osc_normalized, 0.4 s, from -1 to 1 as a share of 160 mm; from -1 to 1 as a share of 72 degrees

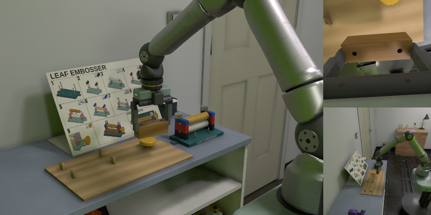R 571 42 134, 0 0 -100, -18 -98 0, 107. Base. Camera -312 778 576, 71 -63 -32, -66 -75 0

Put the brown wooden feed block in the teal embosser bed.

[0.057, -0.691, 0.071, 0.002, -0.002, 0.058, -0.77, 0.000, 0.000, 0.000]
